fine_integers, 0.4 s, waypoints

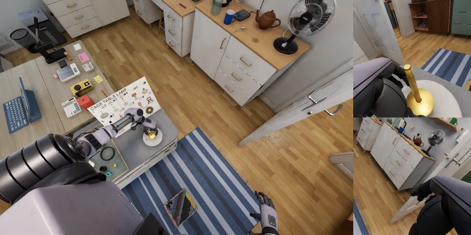R 387 -375 157, 21 12 -97, 91 34 23, 96, tips 15 -12 123, 26 106 124, 5 106 125, -16 106 122, -40 102 103. L 270 355 68, -27 -25 -93, -75 66 4, 30, tips 16 -14 124, 23 -73 126, 5 -45 63, -12 -43 55, -28 -41 51. Base. Head 44 67. Camera 202 40 1008, 28 27 -92, 69 -72 0
38732,-37506,15746,17161,24854,3281,9600,1502,-1212,12304,2593,10550,12441,500,10638,12530,-1611,10625,12172,-3973,10206,10316,27014,35455,6810,11612,-25270,1654,3026,1564,-1354,12429,2281,-7296,12558,500,-4464,6255,-1176,-4264,5550,-2783,-4055,5081,0,0,0,7680,11719

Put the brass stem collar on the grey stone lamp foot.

38729,-37507,15748,17162,24864,3294,9600,1499,-1201,12307,2591,10539,12445,500,10631,12533,-1610,10615,12175,-3972,10200,10320,27007,35427,4310,11638,-25303,1588,1524,1855,-3084,12211,2183,-5715,12165,500,-4468,6252,-1154,-4183,5606,-2764,-4065,5083,14,0,2,7680,11719
